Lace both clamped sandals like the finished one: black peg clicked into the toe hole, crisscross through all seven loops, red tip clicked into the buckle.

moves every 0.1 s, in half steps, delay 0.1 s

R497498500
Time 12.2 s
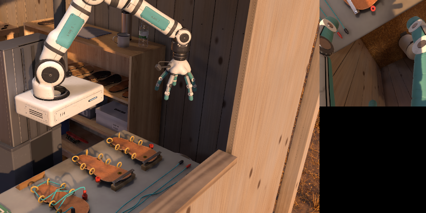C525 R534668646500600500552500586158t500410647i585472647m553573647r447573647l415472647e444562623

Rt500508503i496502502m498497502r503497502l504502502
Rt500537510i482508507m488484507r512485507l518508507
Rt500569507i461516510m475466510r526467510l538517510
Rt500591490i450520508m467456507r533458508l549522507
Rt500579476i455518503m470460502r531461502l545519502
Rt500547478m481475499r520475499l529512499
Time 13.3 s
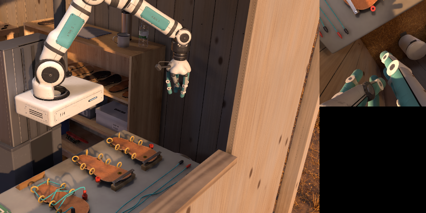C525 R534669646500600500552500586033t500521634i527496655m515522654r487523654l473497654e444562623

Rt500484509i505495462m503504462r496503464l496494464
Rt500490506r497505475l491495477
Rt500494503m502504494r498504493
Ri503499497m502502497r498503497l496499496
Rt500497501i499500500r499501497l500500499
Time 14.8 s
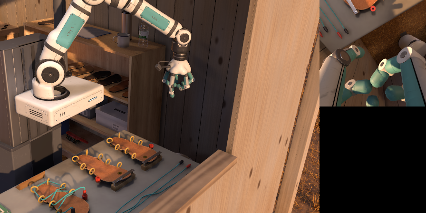C525 R534669646500600500552500586045t500461652i509497615m516522608r484521608l492498614e444562623

Rt500499498i494502501l506501502
Rt500504497i495501502l505501502
Rt500506497i496500503l504500503
Rt500506497i496500503l503500503
Rt500507496i497499503l502500504
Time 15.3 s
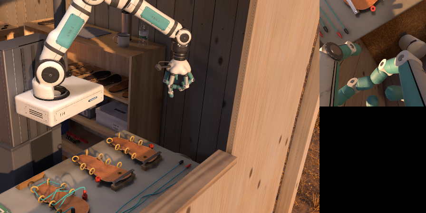C525 R534669646500600500552500586048t500457649i507499623m516522608r484521608l493499623e444562623

R493496497i499499504l501499504
Rt500502499i500499504l500499504
Ri501499505l499499505
Ri501499505l499499505
Ri502499505l498499505
Ri503499505l497499505
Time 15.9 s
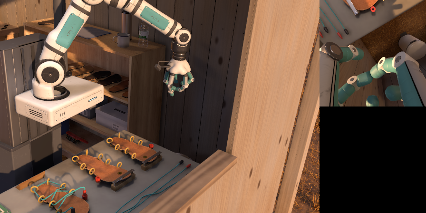C525 R533668645500600500552500586044t500463646i509497634m516522608r484521608l492497634e444562623

Ri503499505l497499505 B497504500
Ri504499505l496499505 B492510500
Ri504499505l496499505 B486516500
Ri504499505l496499505 B480522500
Ri504499505l496499505 B476527501
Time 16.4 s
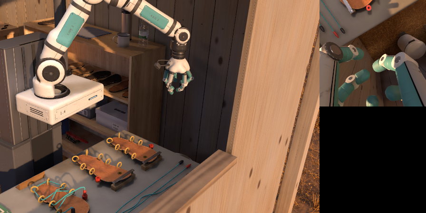C525 R532668653500600500552500586044t500463646i515495642m516522608r484521608l486495641e442562631

Rt500499500i505498504l496499504 B472531501
Rt500498501l496499504 B470534501
B468536500
Ri501500501 B467537500
B467537500
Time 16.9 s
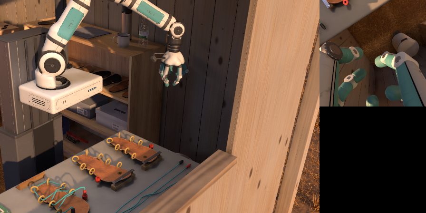C525 R528668675500600500551500586045t500461647i519494646m516522608r484521608l481494647e439562650

B468536501
B471534501
B474530501
B478525500
B482520500
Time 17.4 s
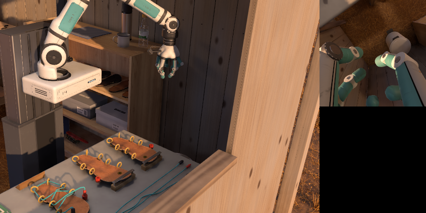C525 R524668699500600500551500586045t500461647i519494647m516522608r484521608l481494647e434562674

B487514500
B493508500
hold
hold
hold
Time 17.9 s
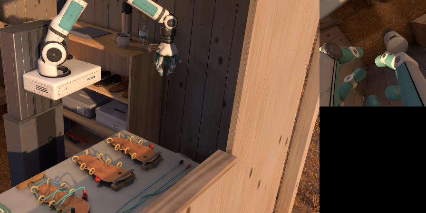C525 R522668706500600500551500586045t500461647i519494647m516522608r484521608l481494647e432562683

R498498501
hold
hold
hold
hold
R497502500
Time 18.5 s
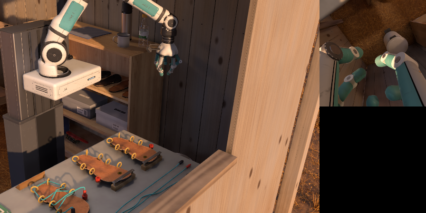C525 R522668706500600500551500586045t500461647i519494647m516522608r484521608l481494647e433562683

R497512500e501516502
R497526500e501530502
R496530498e500534500
R497518500e500524500
hold
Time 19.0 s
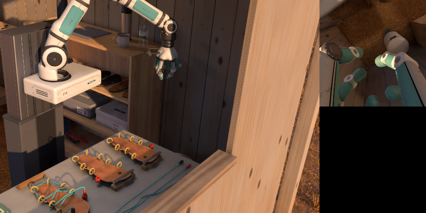C525 R522674706500600500551500586045t500461647i519494647m516522608r484521608l481494647e433567683

hold
hold
hold
Rt500508500
Rt500511504
Rt500518499
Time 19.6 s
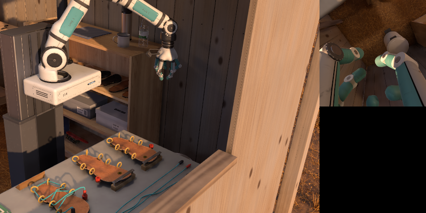C525 R522674706500600500551500586041t500467648i519494647m516522608r484521608l481494647e433568683

Rt500528488
Rt500531483
Rt500527483
Rt500521485
Rt500519485
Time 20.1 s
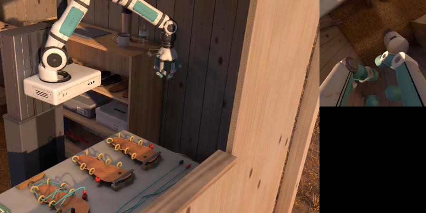C525 R522674706500600500551500586024t500507629i519494647m516522608r484521608l481494647e433568683

Rt500517483
Rt500512484
hold
Rt500503495
R497500495500502500500
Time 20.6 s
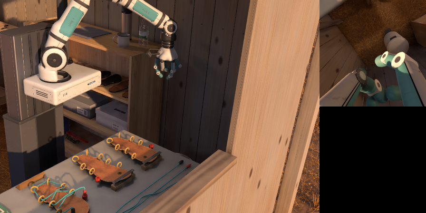C525 R522674706500600500551500586036t500524611i519494647m516522608r484521608l481494647e433568683

R493506476500510500500
R488514455500520500500
R485518444498534501500
R487518440497546502500
R487522433497558502500
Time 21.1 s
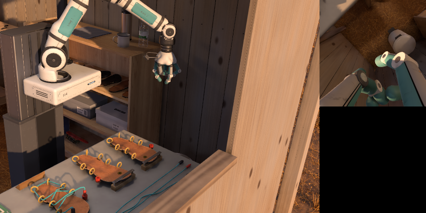C525 R520677696499600499567501575036t500525610i519494647m516522608r484521608l481494647e432567680

R485524427497570502500
R484526421498578504500
R483526419498582504500
R483526419498584504500
R484526421498584504500
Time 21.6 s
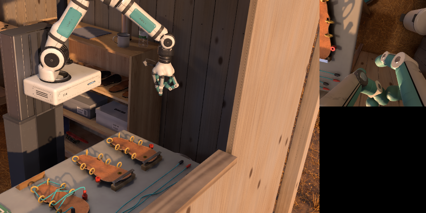C525 R517685676495600499599505516037t500525610i519494647m516522608r484521608l481494647e433567674

R483526419501584504500
R481526421501584504500
R481526421501584504500
R481524421502584503500
R480524419502584503500
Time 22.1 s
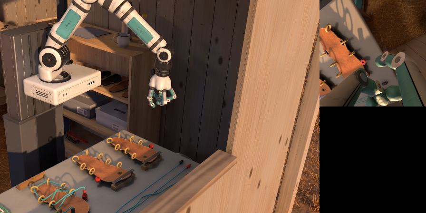C525 R513692655492600506581510442037t500525610i519494647m516522608r484521608l481494647e436569666

R480524419502584503500
R479524417504584502500
R477522416503584500500
R476522414503584500500
R475522412503584500500
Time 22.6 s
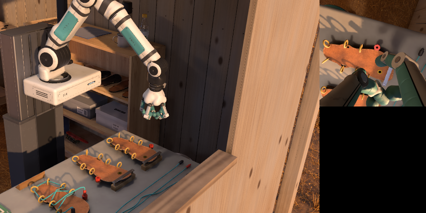C525 R507700631499599514508514401037t500525610i519494647m516522608r484521608l481494647e436572653

R476524410504584499500
R475526412503580498500
R477532426502560499500
R484534445502538499500
R492522471499518498500
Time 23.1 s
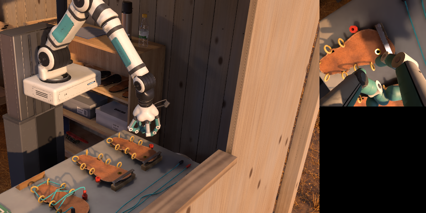C525 R502708611509598516450518416037t500525610i519494647m516522608r484521608l481494647e436575642

R496506491
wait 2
R497498500500500500500
hold
Ri494502500l506502500
hold
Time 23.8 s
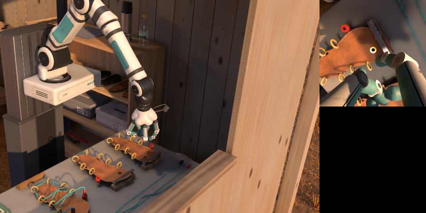C525 R502709609509599514447517417037t500525609i519494647m516522608r484521608l481494647e436575642

hold
hold
hold
hold
hold
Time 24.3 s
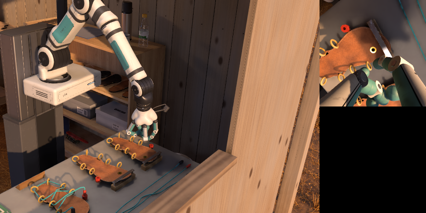C525 R502709609509599514447517417037t500525610i514496647m516522608r484521608l487496647e436575642

hold
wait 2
R519512499503500498500t500500499
R542528500508502494500t500500498
R563538500516506491500t500500499
R575536499520508486500
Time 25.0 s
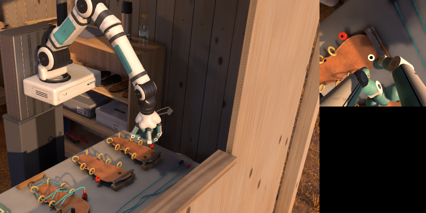C525 R511714610513597520447524419037t500525608i514496647m516522608r484521608l487496647e442581638

R591526497525510483500t500500501
R602516499528510480500
R597526498525510480500t500500498
R578544499518508485500t500499499
R546558499510506490500t500499499
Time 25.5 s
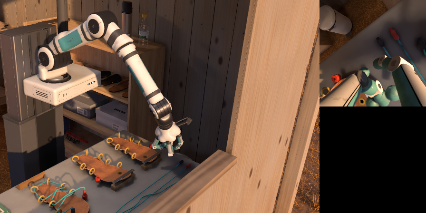C525 R534721610527589537446546430037t500525608i514496647m516522608r484521608l487496647e452595631

R522560499t500500499
R506554501502500496500
R503542500500500497500t500500501
R500524500
Rt500500502
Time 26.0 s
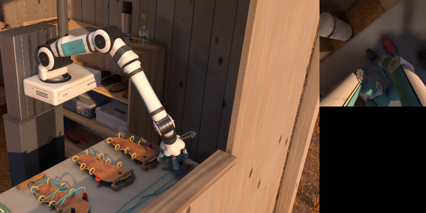C525 R539735610531587540446550432037t500525607i514496647m516522608r484521608l487496647e459610626

Rt500500502
hold
R497498500t500500499
R497506500
R500516500
R502520503t500500499
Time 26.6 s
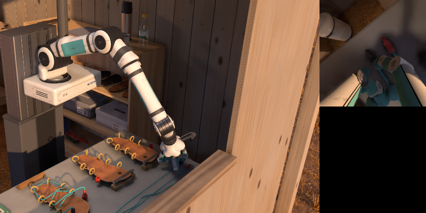C525 R539736610531587539446550432037t500525607i514496647m516522608r484521608l487496647e459610626

R501518504
R500514503t500500501
R498510501
Rt500500502
R497500500t500500502
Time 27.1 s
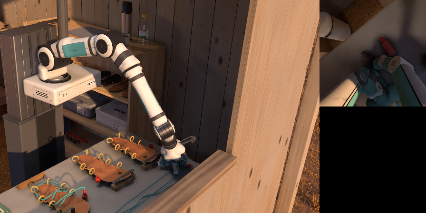C525 R540741611531587539446550432037t500525607i514496647m516522608r484521608l487496647e461614626

hold
Rt500500499
Rt500499499
R497500500
Rt500500499
R497500500
Rl500500499
Rt500500501
Rt500500502l499500499
Rt500500502l499500500
